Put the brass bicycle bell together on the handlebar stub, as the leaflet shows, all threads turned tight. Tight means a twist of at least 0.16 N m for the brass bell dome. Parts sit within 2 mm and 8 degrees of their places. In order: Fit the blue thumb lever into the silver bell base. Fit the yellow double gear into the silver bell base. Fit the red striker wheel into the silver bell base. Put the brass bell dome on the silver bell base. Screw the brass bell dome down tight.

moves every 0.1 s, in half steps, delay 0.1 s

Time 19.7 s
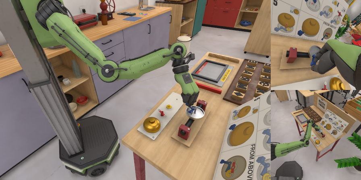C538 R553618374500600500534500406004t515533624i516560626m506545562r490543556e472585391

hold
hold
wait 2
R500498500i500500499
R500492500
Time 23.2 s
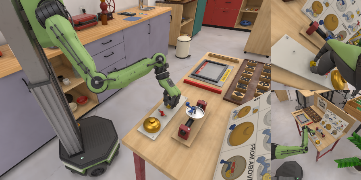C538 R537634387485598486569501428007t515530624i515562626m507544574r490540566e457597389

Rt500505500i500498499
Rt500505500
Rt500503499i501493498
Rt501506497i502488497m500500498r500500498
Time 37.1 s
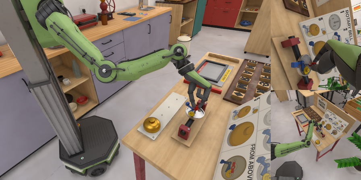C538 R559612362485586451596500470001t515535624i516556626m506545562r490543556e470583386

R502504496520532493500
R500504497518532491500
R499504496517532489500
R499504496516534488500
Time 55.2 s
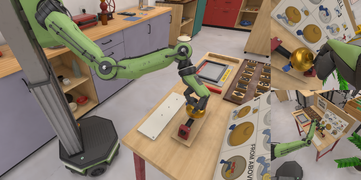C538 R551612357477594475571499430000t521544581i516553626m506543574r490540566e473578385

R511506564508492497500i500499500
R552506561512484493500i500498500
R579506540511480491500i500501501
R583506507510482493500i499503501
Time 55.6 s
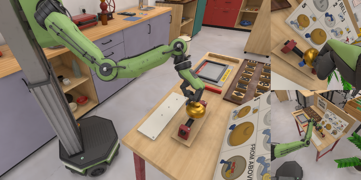C538 R554612369481596478576500435000t521544581i518542622m506543574r490540566e472582388

R565504470506488495500i499506502
R535504443503498498500
R502506430498506501500
R462508431492514506500i499506502
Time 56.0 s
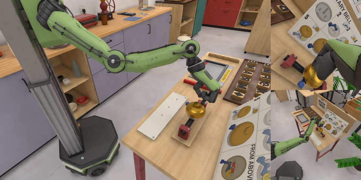C538 R566612364486597481580500440000t521543581i518545623m506543574r490540566e480575393

R433508445488520511500i499506502
R416512476488522511500i499505501
R423512511490518510500i500501500
R448510544495508506500i500499500
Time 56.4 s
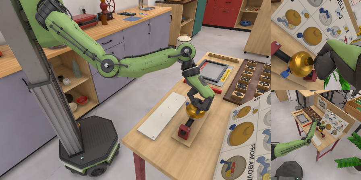C538 R554612355478595476572499430000t521544581i517552626m506543574r490540566e475577386

R478506560500498503500i500501500
R514504565508490497500i500501500
R549504561511484491500i500501500
R576504537513482490500i499506502
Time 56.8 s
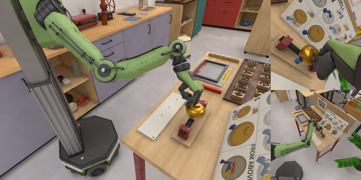C538 R549612364478594476573499431000t521544581i518545623m506543574r490540566e470582386

R582506505510482493500
R564504469506488495500
R536504445i498509504
R500506430497506502500i498510504
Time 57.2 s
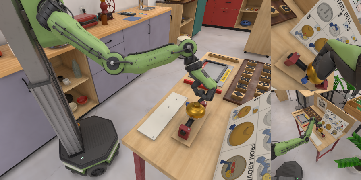C538 R566612367486597480581500441000t521544581i518543622m506543574r490540566e478577393

R464508429493514508500
R436510448490522510500
R422512477488522511500
R427512513490516510500
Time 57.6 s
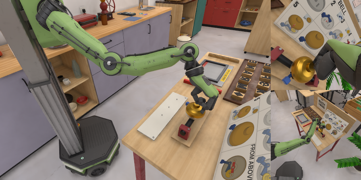C538 R558612355480595477574500433000t521544581i516554626m506543574r490540566e477575388

R446510541495508506500i500498499
R479506559501500502500i500497499
R513506566508490497500i501496499
R551504560511482491500
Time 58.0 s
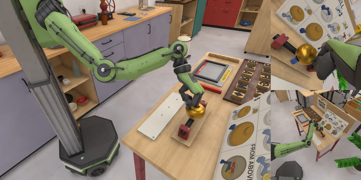C538 R549612363477594475571500430000t521544581i518545624m506543574r490540566e470581384

R576504540513480490500i499502501
R582504505511484491500i499505502
R568504471508488494500
R536504442502496499500
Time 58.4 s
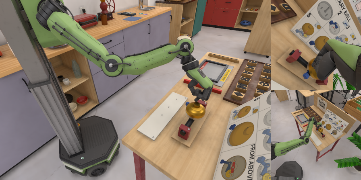C538 R563612370485597480580500440000t521544581i518541622m506543574r490540566e477580392

R503504428497504502500i499507503
R461508426492516506500i498508502
R432508444489522508500i499505501
R413508475487524512500i499503501
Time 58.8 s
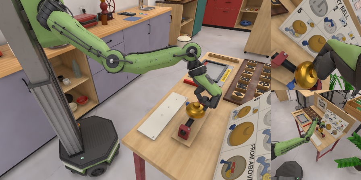C538 R562612356483596478577499436000t521544581i517551625m506543574r490540566e479574390

R416504511490518513500i500501500
R440498546494510509500
R470492566500500503500i500498499
R512500569506490495500i500496499
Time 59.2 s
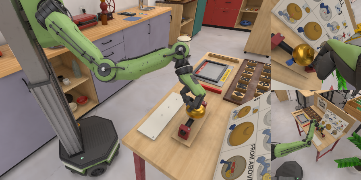C538 R548612360475593475570500429000t521544581i517551625m506543574r490540566e471580384

R552510558513482490500i501496499
R580510535514480489500
R588508506511480491500i500501501
R571504471505486494500i499504502
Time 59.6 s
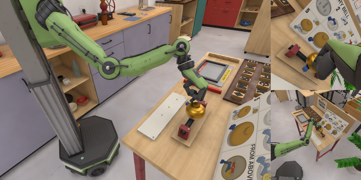C538 R559613370483596480578500437000t521544581i519541622m506543574r490540566e474581390

R540504444i499507503
R500502427498506501500
R462502423492516506500i498508503
R428508439488522511500i498508503
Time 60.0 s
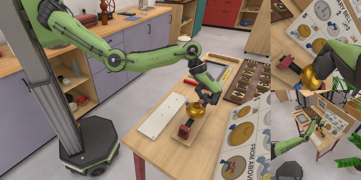C538 R566612361485597480579500439000t521544581i518544623m506543574r490540566e480574393

R411512465487524512500i498507502
R411506505488520514500i499501500
R431486535492512509500
R476462534497504502500i500497499
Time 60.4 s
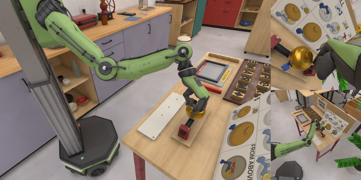C538 R550612356475593475570500429000t521544581i517552626m506543574r490540566e472579384

R515452519503496498500i500498499
R531464511503486500500i500499500
R529486508498476504500
R526496508495472504500
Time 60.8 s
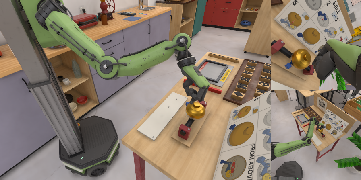C538 R552605361476594474574500433000t521544581i517547624m506543574r490540566e473578385

R524494509495474504500
R516496508497484502500
hold
hold
